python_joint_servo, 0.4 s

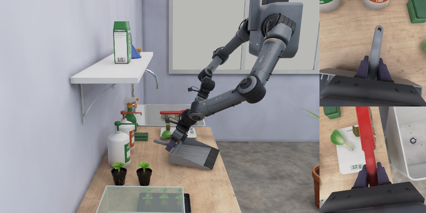R joints 35 45 -79 109 -38 -61 -64, 399 -166 116, 42 0 -91, 0 -100 0, 26. L joints 29 34 -61 73 -21 -32 -115, 548 203 40, 49 -15 -86, -29 -96 0, 26. Torso joints 693. Base. Camera 541 1695 688, 4 -96 -27, -100 -4 -1
right.servo_j([0.609, 0.782, -1.380, 1.901, -0.668, -1.061, -1.108])
right.gripper.move(0.026)
left.servo_j([0.501, 0.590, -1.073, 1.273, -0.375, -0.562, -2.005])
left.gripper.move(0.026)
torso.move(0.693)
base.move(0.000, 0.000, 0.000)

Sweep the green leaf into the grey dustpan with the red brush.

right.servo_j([0.617, 0.782, -1.414, 1.888, -0.603, -1.057, -1.145])
right.gripper.move(0.000)
left.servo_j([0.481, 0.539, -1.008, 1.237, -0.322, -0.726, -1.846])
left.gripper.move(0.000)
